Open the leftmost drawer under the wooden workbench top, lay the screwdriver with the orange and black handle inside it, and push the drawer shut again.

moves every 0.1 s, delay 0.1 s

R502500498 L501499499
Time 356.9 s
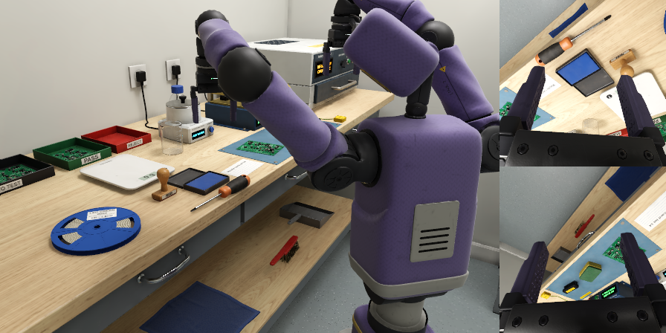C523 R554542495500600500402500479068e593520462 L480561454500600500402500479068e497527402

R502498498 L502497499
R502494498e501498508 L502493499e493500502
R502488498e504492510 L502487498e489497501
R502482498e502487509 L501482498e490491501
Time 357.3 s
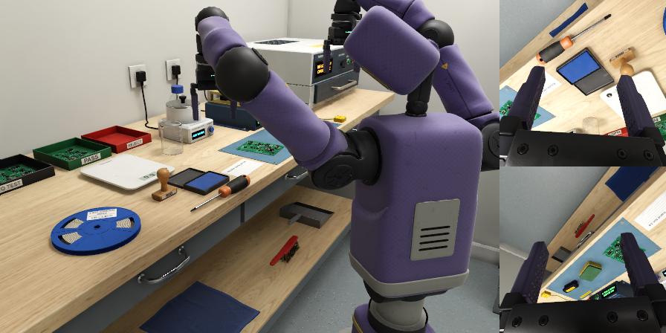C523 R554539494500600500402500479068e594518464 L480557454500600500402500479068e495526402

R502477498e497487508 L501477498e492486503
R502473499e491486502 L502473499e494482504
R502474499e490483496 L502473499e496481504
R502477498501500500500e494481496 L501476499e496481503
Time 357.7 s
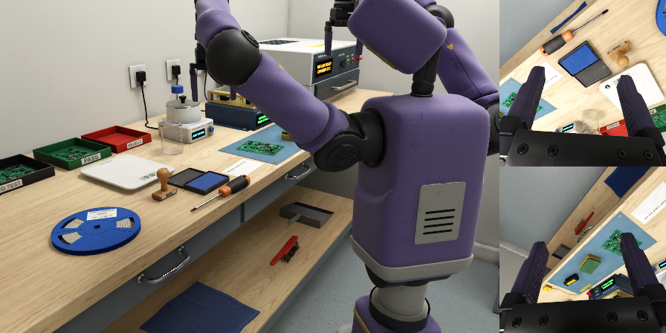C523 R554527494500600500402500479068e592510464 L480546454500600500402500479068e493519403

R502478498e496481498 L501477499e497481503
R502479499e495482498 L502478499e497481502
R502478499e494482497 L502477499e498480502
R502479498e495482498 L501478499e498480502
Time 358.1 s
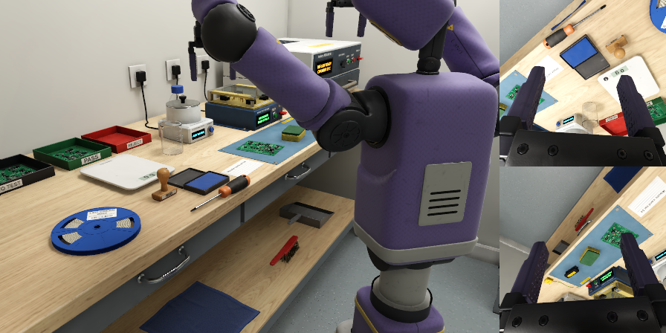C523 R554517494499600501402500479068e591500463 L480536454500600500402500479068e492510403

R502478498e495482498 L501478499e498481502
R503479499e494482497 L502478499e497481503
R503478499e494482498 L502477499e498480503
R502478499e496482499 L502477500e498480503
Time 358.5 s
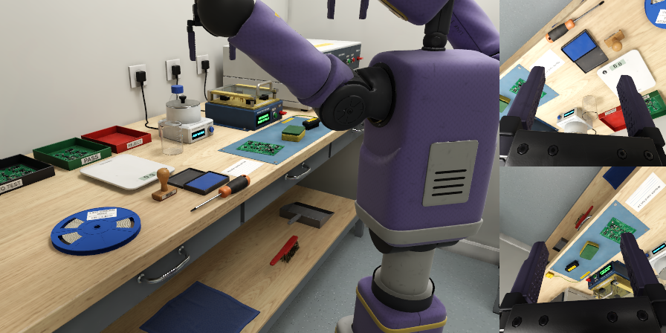C523 R554508494499600501402500479068e590491461 L480526454500600499402500479068e491501403

R502479498e497482500 L502478500e498481503
R503482498e497482501 L502482499e497482501
R503487498e500483500 L502487499e496487501
R502493497e500490500 L501493499e497494502
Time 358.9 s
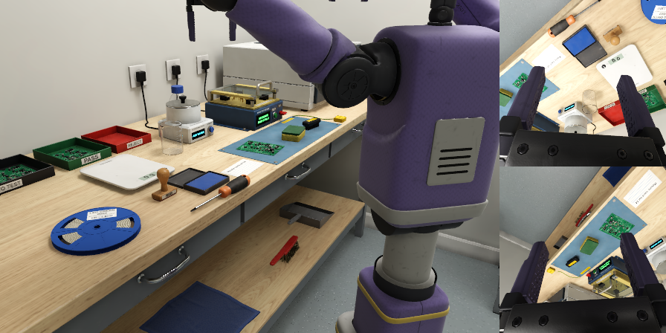C523 R554500494500600501402500479068e590481460 L480518454500600499402500479068e489493403

Re499499501 L501497499e498499502
R503500498
hold
hold
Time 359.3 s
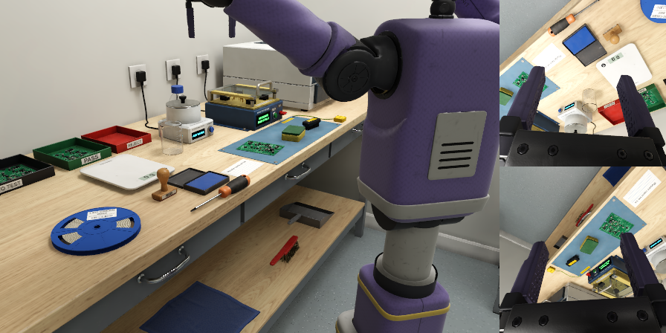C523 R554499494500600501402500479068e590480460 L480518455500600499402500479068e489493404

hold
L502510498497503504493e501499500
L503523498494506508486e503496499
L504538498494506510500e503497497
L505550497495506510493e497506497
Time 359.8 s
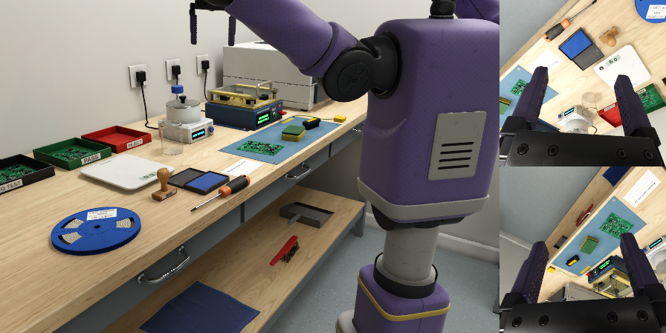C523 R554499494500600501402500479068e590481460 L480526454492599494402491485054e490492402

L505555496497506509500e492513499
L504557495498506508495
L503557494498506508500
L503556493498506509496
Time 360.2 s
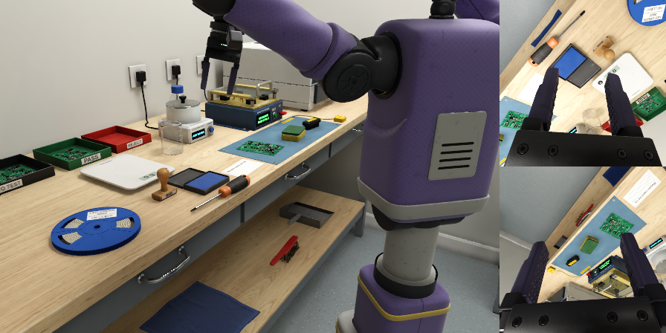C523 R554499494500600501402500479068e590481460 L482551453478597490403477495043e486498402

L503556491499506509500
L502555490500505509500
L500555489500505509500
L499555488500506510500
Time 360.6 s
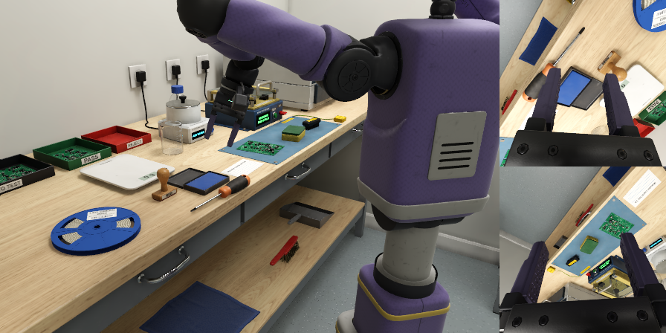C523 R554499494500600501402500479068e590481460 L482577449464593490407464503039e481508408

L498554487500507511500
L497554485500507512497
L495554483500506513500
L493553482501507515500
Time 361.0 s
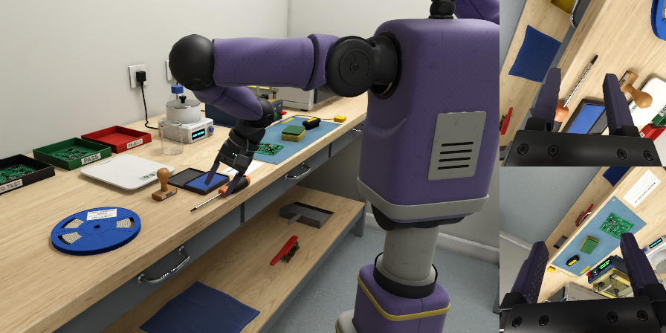C523 R554499494500600501402500479068e590481460 L481602443449586495415450513039e479534407

L491552481501508517500
L490549480501509520500
L488541481501510523500
L488531484500510524500
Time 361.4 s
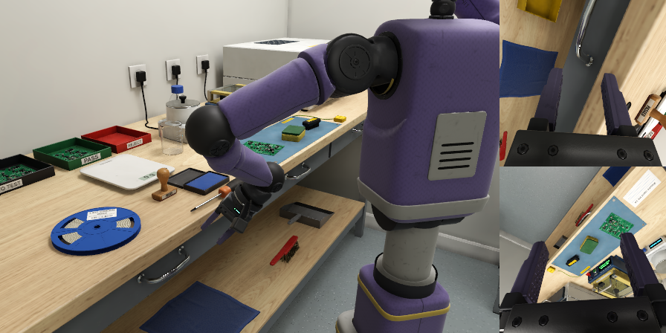C523 R554499494500600501402500479068e590481460 L477626435428569505433429522036e489557399

L491517491500508520500
L494506497500505514500
L496501499500503508500
hold
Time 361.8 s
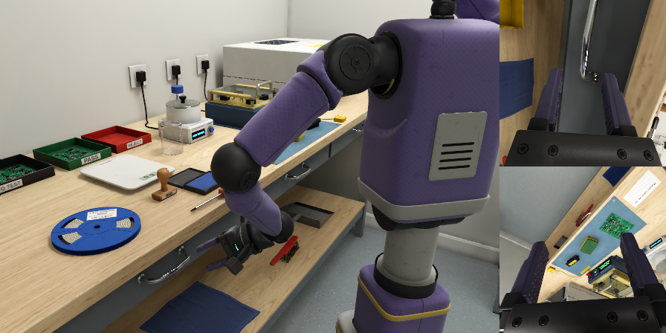C523 R554499494500600501402500479068e590481461 L473633432414549514456415528036e495565399

hold
hold
hold
L500498498
hold
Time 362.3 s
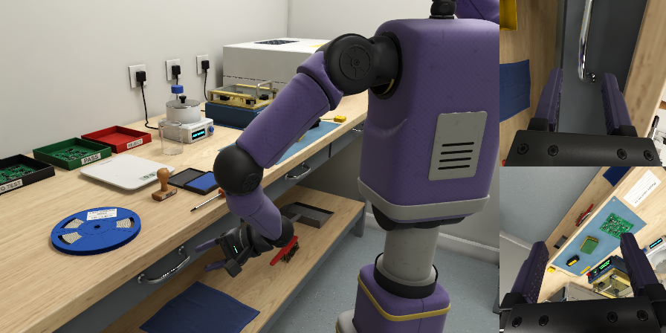C523 R554499494500600501402500479068e590481461 L473632432413548514457414528036e495565399

hold
hold
L491503500500499500500
L481508501
L477511502
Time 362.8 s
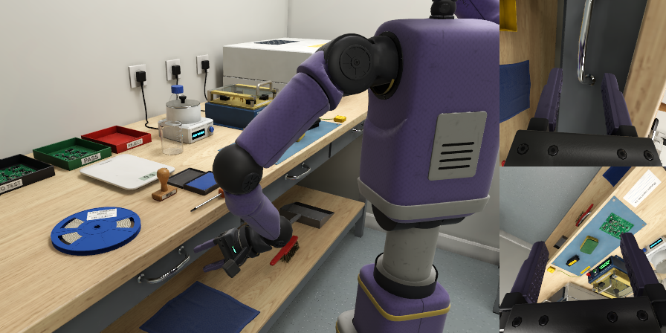C523 R554499494500600501402500479068e590481461 L469634432413548514457414528036e495565399

L476512502500500500494
L477511502
L479510502500500500493
L484508502
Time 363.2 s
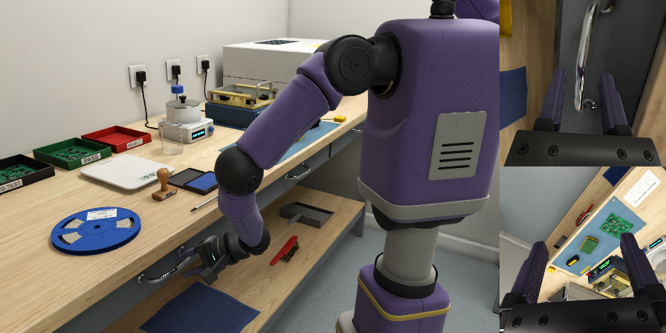C523 R554499494500600501402500479068e590481460 L458639433413548514457414528027e496567403

L490505501
L496502500
hold
hold
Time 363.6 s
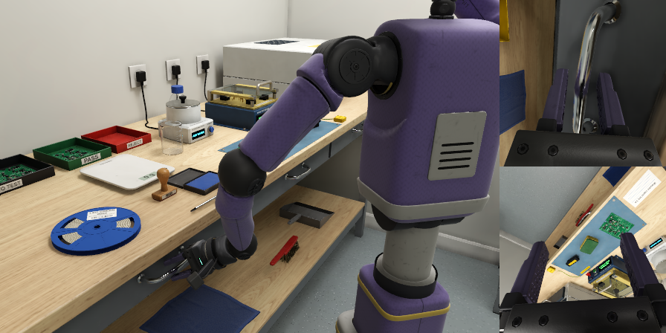C523 R554499494500600501402500479068e590481460 L454642434413548514457414528027e497568404

L501498499500500500473
hold
hold
hold
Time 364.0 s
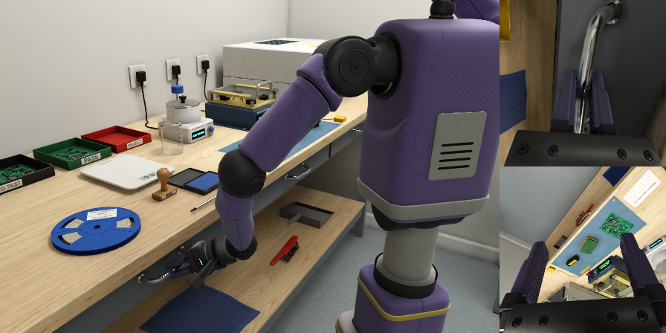C523 R554499494500600501402500479068e590481460 L454642434413548514457414528011e497568404

L501498499
L505498497
L510498494
L523498486499499498500
L537499477498499495500
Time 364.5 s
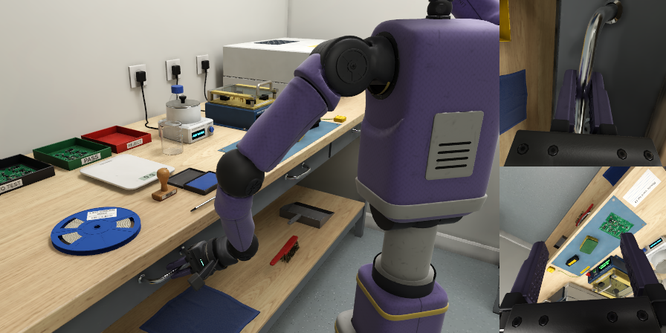C523 R553499495500600500402500479068e590480460 L457642432414549514456415529011e496568402

L548499470496500492500
L550500470495500490500e498493488
L548500471495500490500
L547501472495500489500
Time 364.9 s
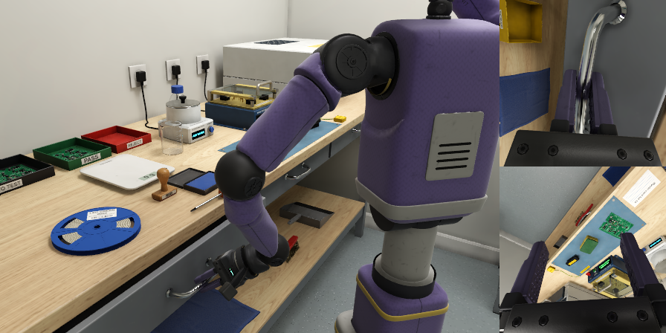C523 R554498494500600501402500479068e591480460 L477642419420559509447422535011e497566395

L547501472494499489500
L545501474495499489500
L536501480497500491500
L525501487498500493500
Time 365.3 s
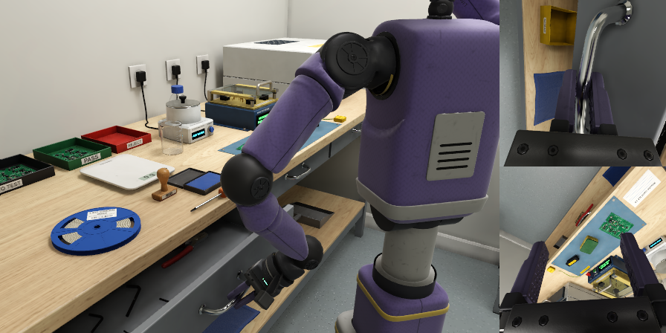C523 R554499494500600501402500479068e590481461 L494642408427568504439432541011e500565390

L514501494
hold
L505501500
hold
